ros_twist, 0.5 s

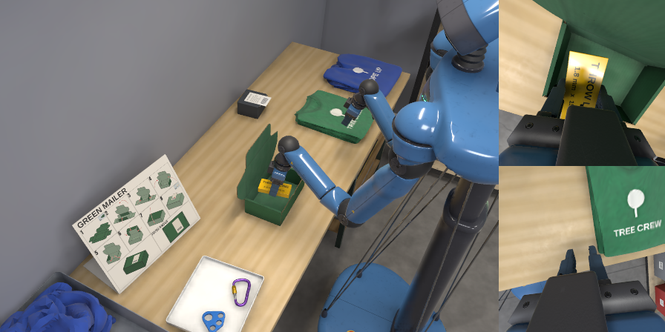R 403 -395 964, 32 -18 -93, -3 -98 18, 26. L 524 58 907, 17 4 -99, 20 -98 0, 54. Base. Camera 36 1213 2230, 33 -64 -70, -88 -47 1

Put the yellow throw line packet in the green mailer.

right_twist: {linear: {x: 0.000, y: 0.000, z: 0.000}, angular: {x: 0.00, y: 0.00, z: 0.00}}
right_gripper: {position: 0.026}
left_twist: {linear: {x: 0.017, y: -0.171, z: -0.005}, angular: {x: 0.00, y: -0.01, z: -0.33}}
left_gripper: {position: 0.044}
cmd_vel: {linear: {x: 0.000, y: 0.000}, angular: {z: 0.000}}
